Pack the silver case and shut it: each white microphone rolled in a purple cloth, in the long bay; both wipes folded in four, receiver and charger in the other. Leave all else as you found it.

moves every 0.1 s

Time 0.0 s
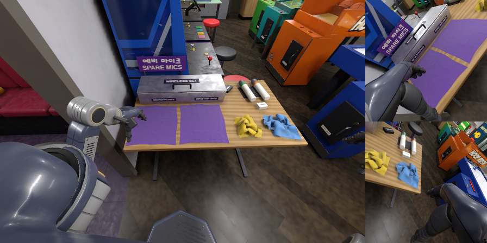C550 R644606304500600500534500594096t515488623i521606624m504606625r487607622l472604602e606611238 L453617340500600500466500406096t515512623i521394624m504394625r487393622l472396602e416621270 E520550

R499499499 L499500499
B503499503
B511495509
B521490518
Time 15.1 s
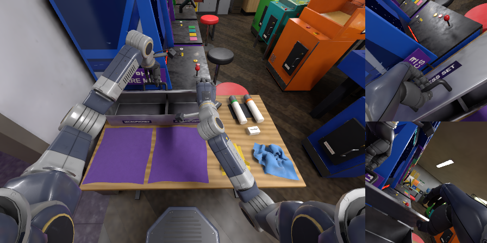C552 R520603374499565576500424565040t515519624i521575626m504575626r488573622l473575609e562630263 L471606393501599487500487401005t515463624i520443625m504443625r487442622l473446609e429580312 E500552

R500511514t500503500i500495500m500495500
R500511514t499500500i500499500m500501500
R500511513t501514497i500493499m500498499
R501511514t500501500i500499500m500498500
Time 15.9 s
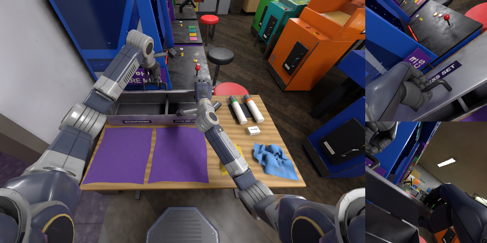C552 R520614389499565576500424565027t515526624i521568626m504569626r488570622l473572609e562627270 L471606393500599487500487401005t515463624i520443625m504443625r487442622l472446609e429580312 E500552

R500498507t500498500i500501500
R500498504 Lr501507497
hold
hold
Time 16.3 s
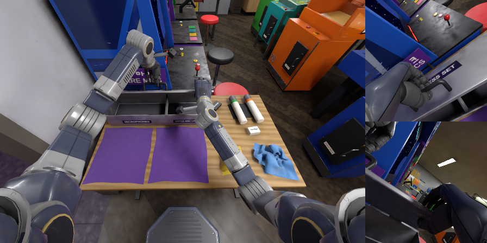C552 R520613392499565576500424565031t515524624i521569626m504569626r488570622l473572609e562626273 L471606393500599487500487401005t515463624i520443625m504443625r487442622l472446609e429580312 E500552

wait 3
R501497496
Rt500502500
hold
hold
L500496498t500490496i500507497m500504498r501505498
Lt500498500i500501500m500501500r500501500
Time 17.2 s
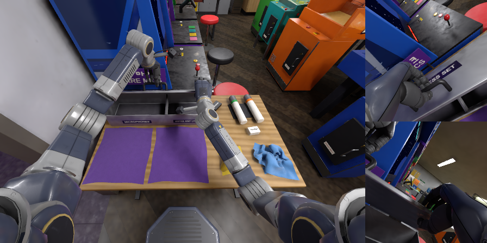C552 R520613391499565576500424565030t515524625i521569626m504569626r488570622l473572609e562626272 L471606393500599487500487401005t515463624i520443625m504442625r487442622l472446609e429580312 E500552

Lt500501500i500499500m500499500r500499500l500499500
Lt500502500i500498500m500498500r500498500l500497500
Rt500502499 Lt500504499i500497499m500497499r500497499l500495500
Lt500506500i500495499m500495499r500496499l500492500
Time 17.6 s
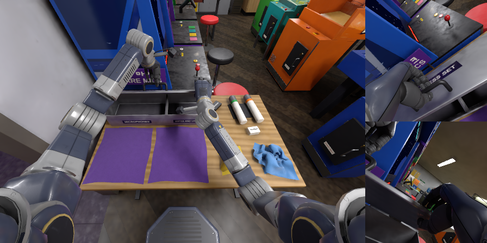C552 R520613391499564576500424564031t515523625i521569626m504569626r488570622l473572609e562626273 L471605393500599487500487401011t514466624i520439626m504439626r487439622l472443609e429580313 E500552

Lt500513500i500487499m500488499r500488500l498484500
Li500490500m500490500l500486500
Li501494500l500490500
Lt501502500l501496500
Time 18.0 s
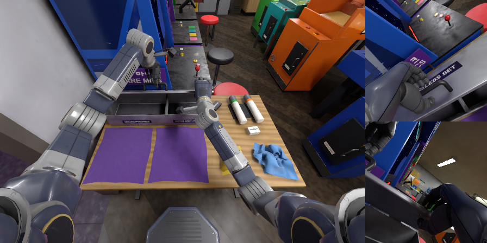C552 R520613392499564576500424564031t515523624i521569626m504569626r488570622l473572609e562626273 L471605393500599487501487401034t514478624i520428625m503428625r487428622l472428609e429580313 E500552

Rt500504500 Lr501500500
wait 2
L500499499
Rt500504499
L500495500
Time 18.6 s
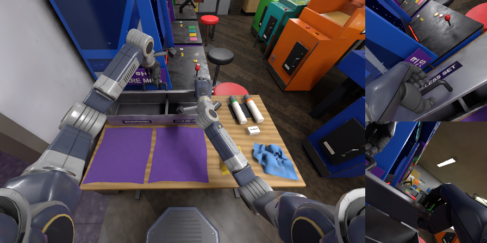C552 R520613392499564576500424564030t515524625i521569626m504569626r488570622l473572609e562626273 L471605393500599487501487401035t515478624i521428625m503428625r488428622l472426609e429580313 E500552

Rt500504499 L500487501
L500479501501500500500
L499475498502500500500
Rt500504499 L497475491504500500500
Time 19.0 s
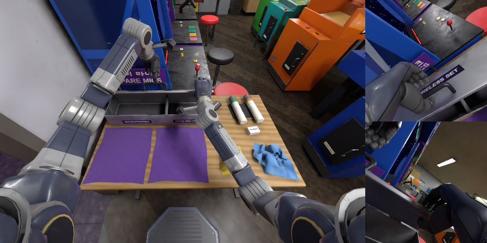C552 R520613392499564576500424564030t515524624i521569626m504569626r488570622l473572609e562626273 L470596393500599489501489401035t515478624i521428625m503428625r488428622l472426609e430576314 E500552

L493479480506500500500e481504493
L489483469508500500500e473512487
L485487459508500500500e470518482
L483490455508500500500
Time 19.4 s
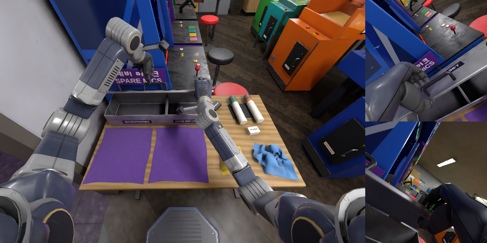C552 R520613392499564576500424564029t515525624i521569626m504569626r488570622l473572609e562626273 L465589380500600502501502400035t515478624i521428625m503428625r488428622l472426609e419581309 E500552

L482493455507500500500
L482496458506500500500
Rt501503500 L482499462505500500500
L482500465504500500500
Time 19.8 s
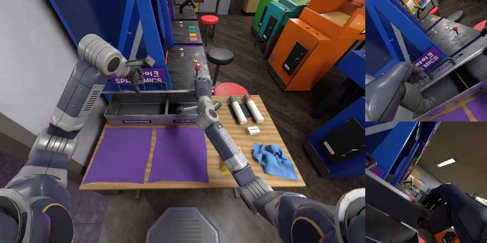C552 R520613392499564576500424564029t515525624i521569626m504569626r488570622l473572609e562626273 L457588363500599512501512401035t515478624i521428625m503428625r488428622l472426609e409590299 E500552

L481500466504500500500e482515476
L480501466504500500500e483514474
Rt500502500 L479503467504500500500e485517471
L479504467504501500500
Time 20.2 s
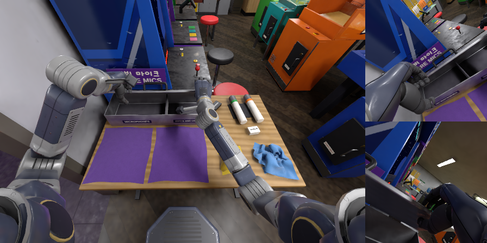C552 R520613392499564576500424564030t515525625i521569626m504569626r488570622l473572609e562626274 L448589349500598519501519402035t515478624i521428625m503428625r488428622l472426609e402597287 E500552

L478505467503501500500
L478505469503500501500
L479506473503500501500
L483506478503500500500
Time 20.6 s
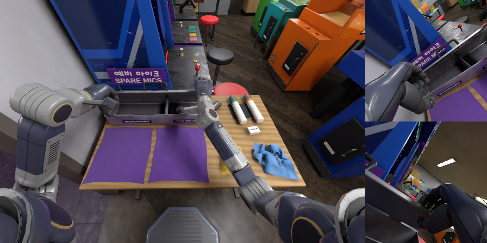C552 R520613392499564576500424564030t515524625i521569626m504569626r488570622l473572609e562626274 L438591337500597524500524403035t515478624i521428625m503428625r488428622l472426609e399607271 E500552

Rt501503499 L487505483
L492504489501500500500
L497502495
L500500498
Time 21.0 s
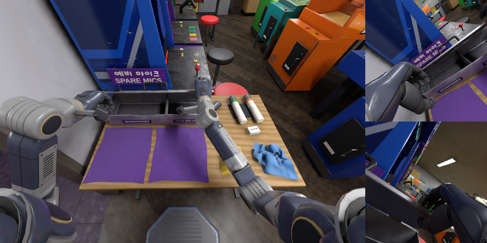C552 R520613392499564576500424564030t515524624i521569626m504569626r488570622l473572609e562626274 L435593334500597526500526403035t515478624i521428625m503428625r488428622l472426609e401612263 E500552

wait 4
L502500499
hold
L501500499
hold
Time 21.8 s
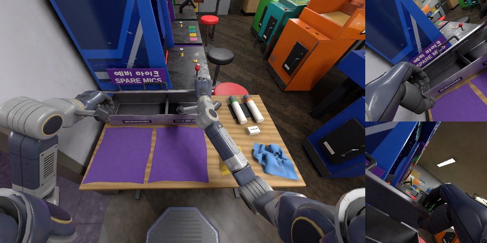C552 R520613392499564576500424564030t515524624i521569626m504569626r488570622l473572609e562626274 L435593334500597526501526403035t515478624i521428625m503428625r488428622l472426609e401612263 E500552

hold
R501495502499500500500
R501491506497500500500
R500487510496500500500
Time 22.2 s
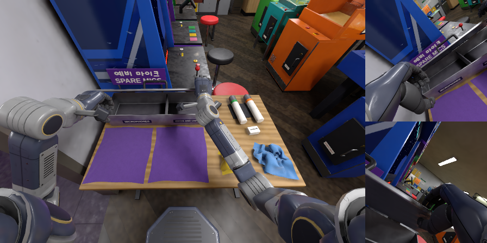C552 R520611394499567574500426567030t515524624i521569626m504569626r488570622l473572609e563625276 L435593334500597526501526403035t515478624i521428625m503428625r488428622l472426609e401612263 E500552

R500484513495500500500e506485526
R500483515494500500500
R501484516493500500500
R501486516494500500500t500504500
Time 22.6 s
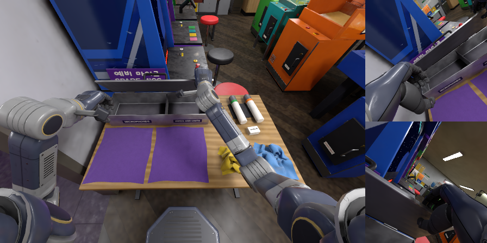C552 R520604401499573568500432573030t515524624i521569626m504569626r488570622l473572609e564618288 L435593334500597526501526403035t515478624i521428625m503428625r488428622l472426609e401612263 E500552

R501487517494500500500
R501488519494500500500
R501489520494500500500
R501491519494500500500
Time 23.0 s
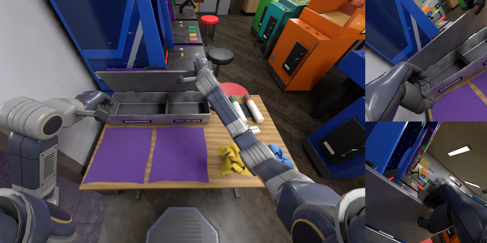C552 R520600409500580561500439580028t515526625i521569626m504569626r488570622l473572609e563609298 L435593334500597526501526403035t515478624i521428625m503428625r488428622l472426609e401612263 E500552

R501492519494500500500t499501499
R500493520494500500500
R500494520494500500500
R501496518495500500500
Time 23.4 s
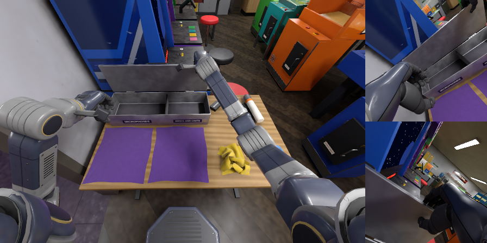C552 R520598418500585553499447585028t515526624i521569626m504569626r488570622l473572609e561599306 L435593334500597526501526403035t515478624i521428625m503428625r488428622l472426609e401612263 E500552

R501498515496500500500t500499500
R501498511497500500500
R500498508498500500500
Rt500499501
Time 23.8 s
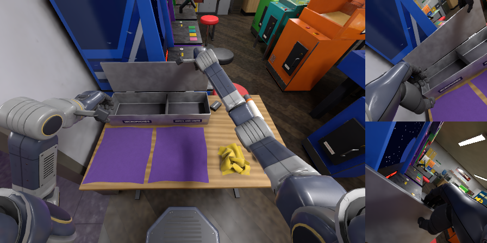C552 R520598423500587549499451587029t515525624i521569626m504569626r488570622l473572609e558593310 L435593333500597526501526403035t515478624i521428625m503428625r488428622l472426609e401612263 E500552

hold
hold
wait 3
R501500499
R502501500
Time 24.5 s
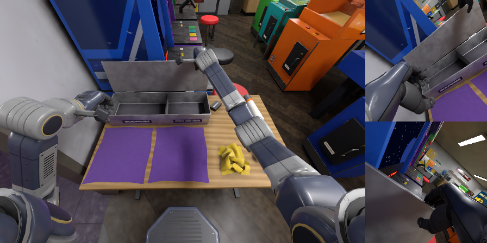C552 R520598423500587549499451587030t514525625i521569626m504569626r488570622l473572609e558592310 L435593334500597526501526403035t515478624i521428625m503428625r488428622l472426609e401612263 E500552

hold
hold
hold
R501500499t501493500i500507500m500507500r500507500l499506501
R501501500t501485500i500515500m500515500r500512500l498513501
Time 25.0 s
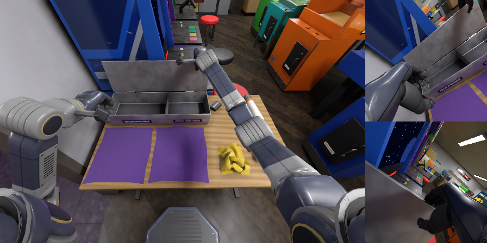C552 R520598424500587549499451587037t515521625i521573626m504573626r488574622l473577610e558592311 L435593334500597526501526403035t515478624i521428625m503428625r488428622l472426609e401612263 E500552

R501502501499500501500r500512500l499513500
R500502502m500508499r500509500l500509499
R500503502l501503499
R501503502500500500500l501500500
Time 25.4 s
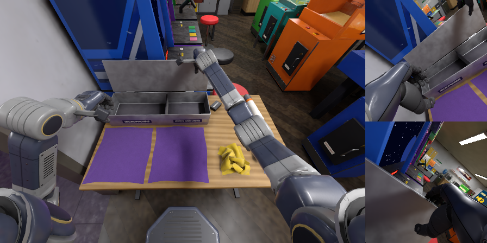C552 R520600425499588548500452588059t515510625i521584626m504584625r488584622l472588609e557592311 L435593334500597526501526403035t515478624i521428625m503428625r488428622l472426609e401612263 E500552

R501503502
R501503502499500500500
R501503502
R501502502
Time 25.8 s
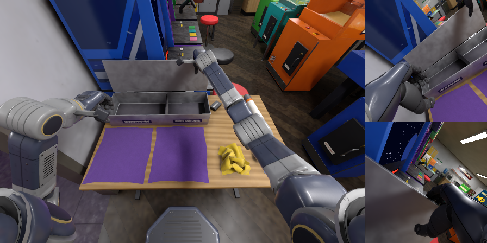C552 R520602426500588547499453588060t515509625i521584626m504584625r488585622l473587609e556591311 L435593334500597526501526403035t515478624i521428625m503428625r488428622l472426609e401612263 E500552

R501501501
R501501500
hold
hold
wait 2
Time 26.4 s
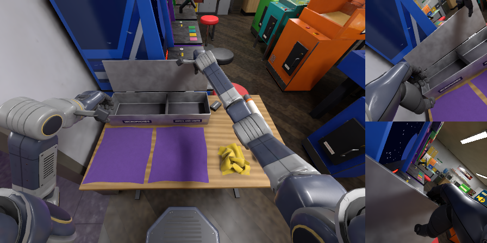C552 R520602427500588547500453588060t515509625i521584626m504584625r487585622l473587609e556590312 L435593333500597526501526403035t515478624i521428625m503428625r488428622l472426609e401612263 E500552

R501486498t500497500i500503500m500503500r500503500l500502500
R501473497
R501465495l500502500e503484507
R502466491499501500500
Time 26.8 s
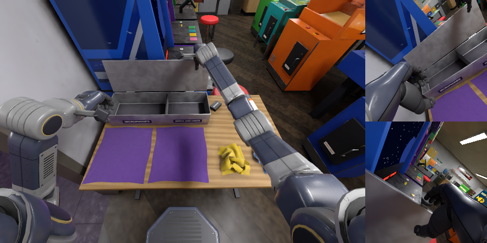C552 R520593426500588547500453588065t515507625i521587626m504587625r487588622l473589609e556587313 L435593333500597526501526403035t515478624i521428625m503428625r488428622l472426609e401612263 E500552

R506476483498504501500
R511490474497508503500
R518498464497511503500
R524499458496513503500
